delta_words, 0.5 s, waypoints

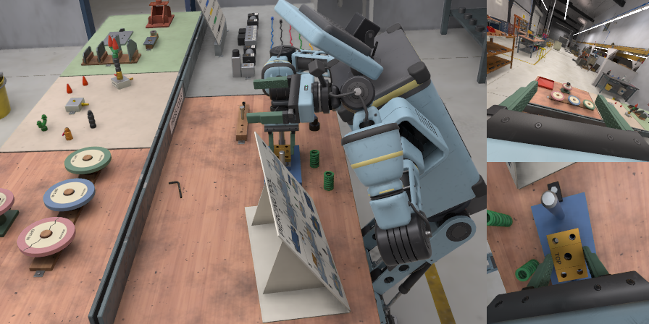R 67 935 1510, -1 97 -22, -100 0 5, 56. L -6 501 1016, -99 7 15, 14 -16 98, 110. Base. Camera 1013, -4 54 84, 100 7 0

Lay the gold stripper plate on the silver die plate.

R down 16 close 13 L right 0 B500500500
